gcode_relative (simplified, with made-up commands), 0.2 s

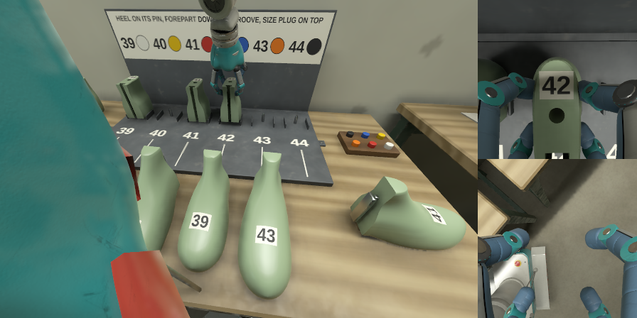R 383 -325 225, 31 -1 -95, -72 -66 -23, 65, tips 0 -40 123, 39 0 123, 0 39 123, -39 0 123. L 431 478 123, 25 24 -94, 97 -4 25, 42, tips 0 27 122, 28 0 122, 0 -29 122, -29 0 122. Base. Head 51 43. Camera 128 65 312, 46 57 -68, 78 -63 0

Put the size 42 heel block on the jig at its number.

T1 G91 G1 X0.0 Y0.0 Z0.0 A0.0 B0.0 C0.0 S66.1
T2 G91 G1 X0.3 Y-0.6 Z-5.0 A0.0 B0.0 C0.0 S27.6
T2 M100 (index) 0.9 -1.0 1.1
T2 M100 (middle) 1.0 -0.7 0.3
T2 M100 (ring) 0.1 -1.0 1.0
